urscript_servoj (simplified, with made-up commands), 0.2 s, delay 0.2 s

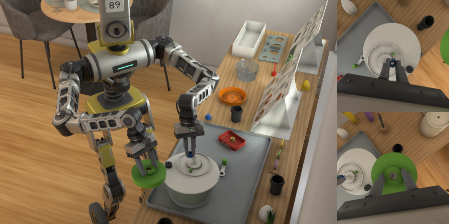R joints 83 28 -65 77 -113 90 29, 602 -145 245, 37 10 -92, 25 -97 0, 47. L joints 80 15 -65 74 -116 94 34, 573 51 212, 27 -9 -96, -31 -95 1, 16. Torso joints 419. Base. Camera 1714 -675 1461, -69 38 -61, 49 87 -1
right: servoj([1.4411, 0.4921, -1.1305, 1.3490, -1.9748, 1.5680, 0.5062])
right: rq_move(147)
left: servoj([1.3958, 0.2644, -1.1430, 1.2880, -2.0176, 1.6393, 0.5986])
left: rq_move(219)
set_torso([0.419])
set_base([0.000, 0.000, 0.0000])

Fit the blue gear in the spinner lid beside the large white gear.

right: rq_move(170)
left: servoj([1.3734, 0.2631, -1.1554, 1.2718, -2.0224, 1.6032, 0.5494])
left: rq_move(255)
set_base([0.000, 0.000, -0.0003])
